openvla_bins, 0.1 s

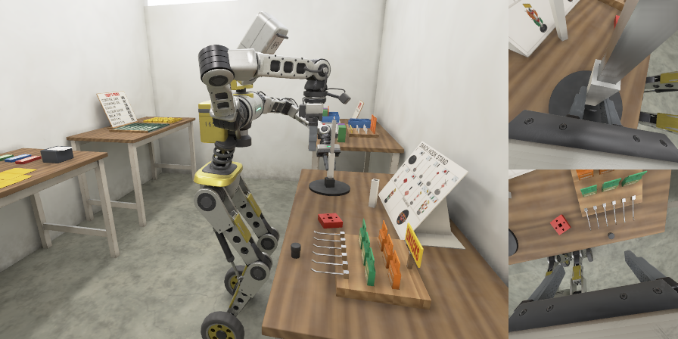R 180 -83 917, 1 95 31, -21 30 -93, 110. L 373 -9 1467, 2 89 -45, -100 1 -1, 24. Base. Camera 1277, -1 -95 -31

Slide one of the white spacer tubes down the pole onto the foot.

128 128 128 128 128 128 255 128 130 129 128 128 128 1 128 128 128
